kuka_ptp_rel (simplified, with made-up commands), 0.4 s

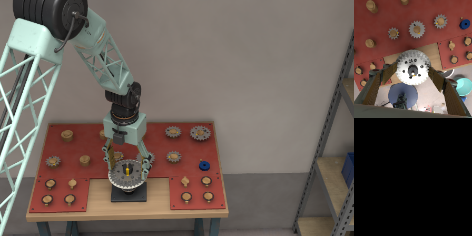R joints 29 38 115 0 27 -6, 628 -338 125, 0 0 -100, -39 -92 0, 115. Torso joints 156. Base. Camera -514 -428 1343, 76 -5 -65, -4 -100 3

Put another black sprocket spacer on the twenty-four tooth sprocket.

PTP_REL {A1 -0.10, A2 -2.07, A3 -0.38, A4 0.01, A5 2.44, A6 0.09}
GRIP(74.5)
